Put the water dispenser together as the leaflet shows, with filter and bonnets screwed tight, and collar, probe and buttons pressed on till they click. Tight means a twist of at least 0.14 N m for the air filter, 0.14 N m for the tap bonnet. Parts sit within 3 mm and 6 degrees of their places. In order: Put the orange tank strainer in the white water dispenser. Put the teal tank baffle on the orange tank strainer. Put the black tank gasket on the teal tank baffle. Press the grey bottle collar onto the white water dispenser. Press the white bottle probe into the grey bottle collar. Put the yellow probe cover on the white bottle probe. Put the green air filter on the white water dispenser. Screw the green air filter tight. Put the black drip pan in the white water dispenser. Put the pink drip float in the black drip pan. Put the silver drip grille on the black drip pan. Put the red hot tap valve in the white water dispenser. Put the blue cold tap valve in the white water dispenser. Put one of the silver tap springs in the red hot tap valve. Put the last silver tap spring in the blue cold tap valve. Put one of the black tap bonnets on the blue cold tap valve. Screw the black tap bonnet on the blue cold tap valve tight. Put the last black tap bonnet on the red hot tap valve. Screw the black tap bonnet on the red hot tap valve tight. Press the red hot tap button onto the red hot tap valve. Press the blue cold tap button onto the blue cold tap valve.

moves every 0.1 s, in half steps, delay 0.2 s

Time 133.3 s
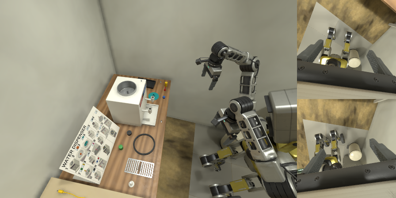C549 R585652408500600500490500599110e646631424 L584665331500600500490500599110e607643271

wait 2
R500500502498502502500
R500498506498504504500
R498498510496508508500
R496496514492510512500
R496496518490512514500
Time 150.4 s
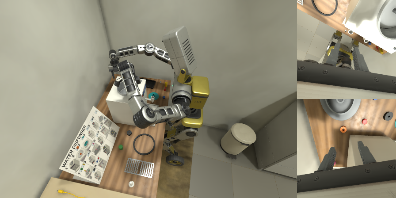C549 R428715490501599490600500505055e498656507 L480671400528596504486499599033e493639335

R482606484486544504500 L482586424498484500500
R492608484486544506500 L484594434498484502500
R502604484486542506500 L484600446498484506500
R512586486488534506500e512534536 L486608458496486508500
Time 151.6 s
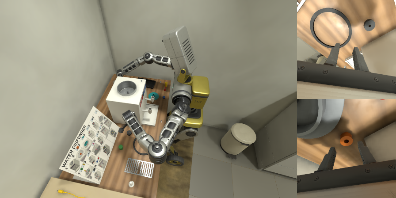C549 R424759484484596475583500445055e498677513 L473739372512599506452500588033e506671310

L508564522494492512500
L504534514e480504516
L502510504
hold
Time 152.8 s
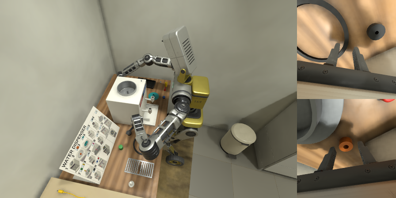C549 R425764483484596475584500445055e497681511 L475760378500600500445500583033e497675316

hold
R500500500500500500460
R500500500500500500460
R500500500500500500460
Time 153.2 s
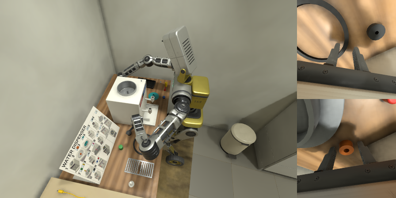C549 R425767483484596475583500445055e497683511 L475760378500600500445500583033e497675316

R500500500500500500490
R500500500500500500490
R500500500500500500490
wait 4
R500480500
R500462502
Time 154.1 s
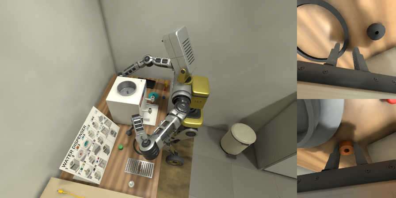C549 R425767483484596475583500445033e497683511 L475760378500600500445500583033e497675316

R496454504502496500500
R494452506502492498500
R490440508506482496500
R488426512508472496500
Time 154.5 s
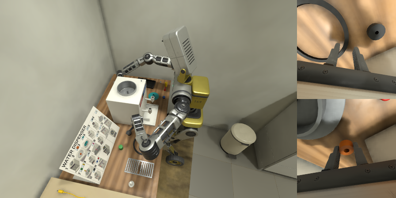C549 R424759484484596476585500447033e497678512 L475760378500600500445500583033e497675316

R494418512508470496500
R502412514506474496500
R514402514498482500500
R524394512492488502500
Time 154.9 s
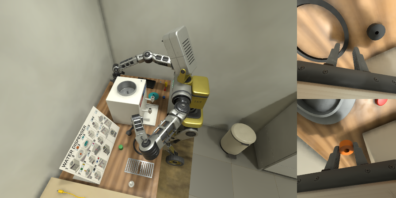C549 R422742486491597479593500464033e496673510 L475760378500600500445500583033e497675316

R530390506488490502500
R532390498488490502500
R534390488490490502500e532444524
R534392478490488502500e528446512
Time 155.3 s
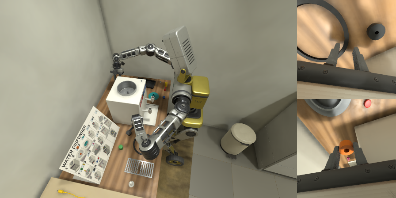C549 R428718488492596472596500473033e502661517 L475760378500600500445500583033e497675316

R536394468492484500500
R536400458494482500500
R538410444496480500500
R540420428498478500500
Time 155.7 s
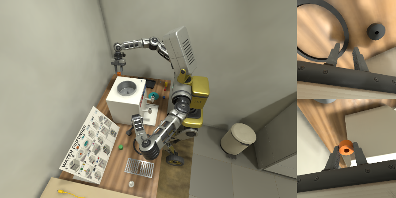C549 R436694483494594465599500484033e508649521 L475760378500600500445500583033e497676316

R542440414500474500500
R542462404502472498500
R540492398504470498500e490480454
R538516398504470500500
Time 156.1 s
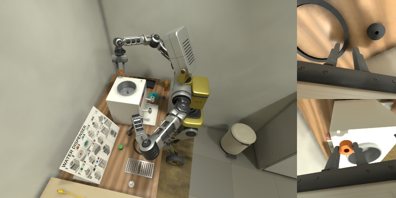C549 R445679466500593464600501502033e510641516 L475760378500600500445500583033e497676316

R536542404506468502500
R532558416506468502500
R526558434504472500500
R518546454502478502500
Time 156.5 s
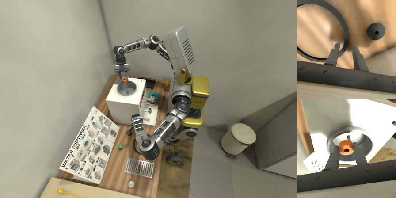C549 R453684444508595470597500526033e506639506 L475760378500600500445500583033e497676316

R510526478502488502500
R504508494
hold
hold
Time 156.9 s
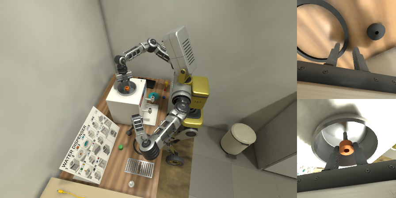C549 R457692436511596473592500539033e502642501 L475760378500600500445500583033e497676316

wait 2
R498504500
R498508500498500498500
R500512500
R500512500
R500510500
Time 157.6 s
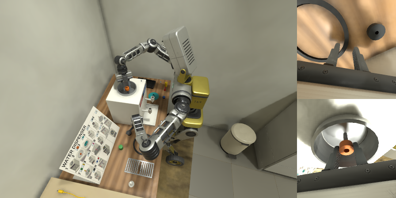C549 R456693436512595473592500539033e502643501 L475760378500600500445500583033e497676316

R500510500
R500512500
R500512500
R500512500
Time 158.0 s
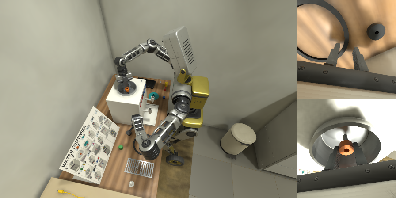C549 R456696436512595472592500539033e502644501 L475760378500600500445500583033e497676316

R500512500
R500510500
R500510500
R500510500e502498500
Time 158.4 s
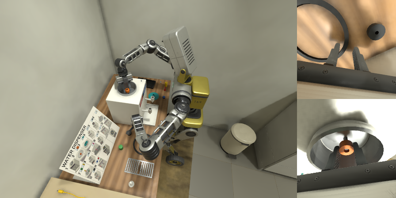C549 R456699436512595472592500539033e501645502 L475760378500600500445500583033e497676316

R500510500
R500510500
R500512500
R500512500
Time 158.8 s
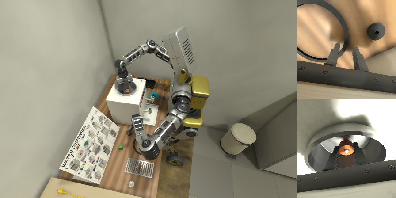C549 R456701436512595472592500539033e501645502 L475760378500600500445500583033e497676316

R500512500
R500512500
R500510500
R500510500
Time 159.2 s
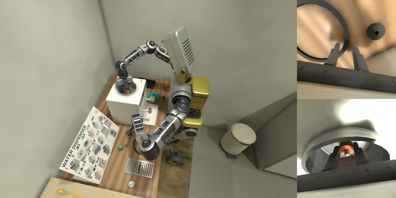C549 R456703436512595472592500539033e501646502 L475760378500600500445500583033e497676316

R500512500
R500508500
R500500500
hold
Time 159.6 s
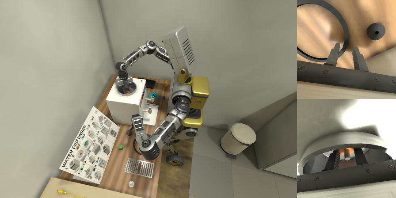C549 R457705436512595472592500539033e500647502 L475760378500600500445500583033e497676316

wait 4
R500500500500500500514
R500500500500500500512
hold
hold
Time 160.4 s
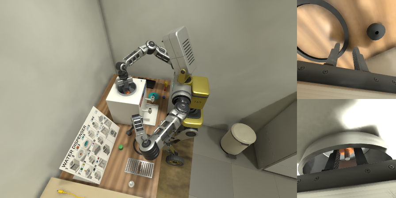C549 R457705436512595472592500539040e500647502 L475760378500600500445500583033e497676316

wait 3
R500490500
R500472500
R500452500
R500436500
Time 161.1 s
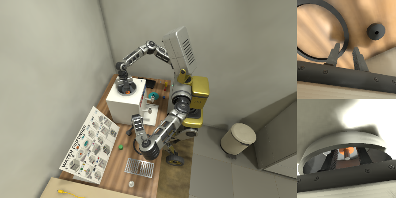C549 R457705436512595472592500539045e501647502 L475760378500600500445500583033e497676316

R508426510504502502500
R522424526512504506500
R538424544522508508500e546438514
R552426558530510510500e560430518
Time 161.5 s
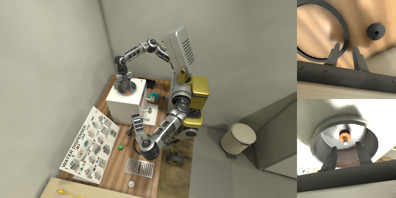C549 R457691437511596473593500538045e503641502 L475760378500600500445500583033e497676316

R564434570532510512500e568434526
R570446580532510510500e572446534
R574466584532510508500e570458540
R576490586532508508500e568470546
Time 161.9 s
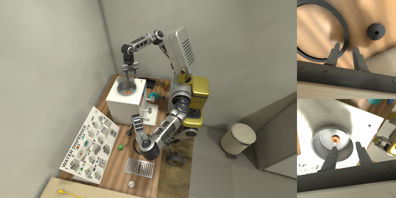C549 R468675449502600492595501532045e515627506 L475760378500600500445500583033e497676316

R576520584532506508500e562484548
R572548580528506506500e554496546
R564568570526504504500
R556582560524502504500
